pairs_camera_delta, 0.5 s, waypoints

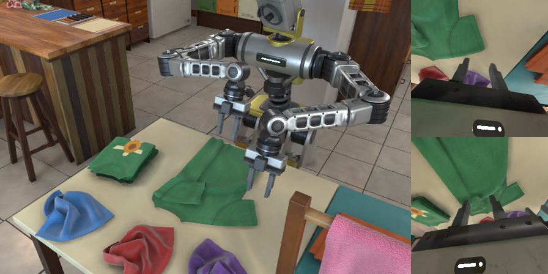R 71 -13 1176, -15 92 36, 84 31 -44, 45. L 154 152 1023, -15 92 36, 84 30 -44, 45. Base. Camera 1659, 1 -83 -56

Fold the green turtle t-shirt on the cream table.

R: position x=+138 y=+47 z=+125 rotation rx=+12.6 ry=+4.9 rz=-7.0 | L: position x=-10 y=+54 z=+47 rotation rx=+0.5 ry=+0.0 rz=+0.0 | base forward=+0 left=+0 turn_left=+0.0
